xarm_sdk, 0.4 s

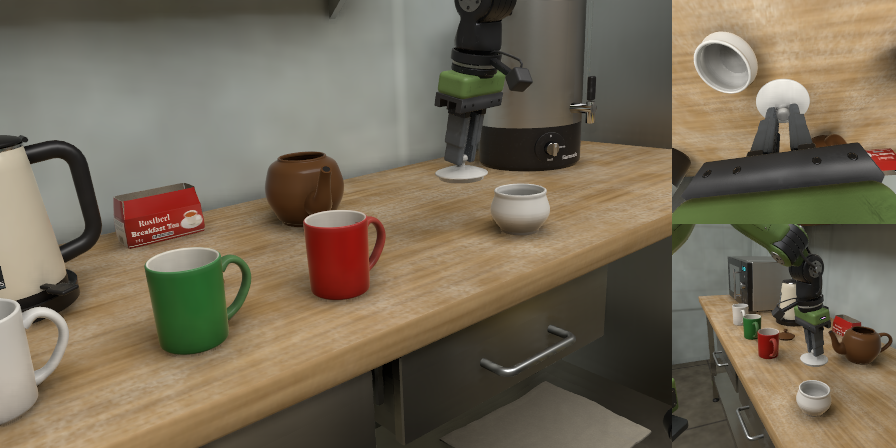R 369 -351 131, 16 -14 -98, 64 77 0, 18. Camera 391 585 308, 18 -94 -29, -98 -16 -7
arm.set_servo_cartesian([368.6, -350.5, 130.8, -179.8, 12.1, 140.1])
arm.set_gripper_position(165)

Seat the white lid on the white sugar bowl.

arm.set_servo_cartesian([290.4, -375.2, 147.3, -179.8, 11.8, 140.1])
arm.set_gripper_position(11)
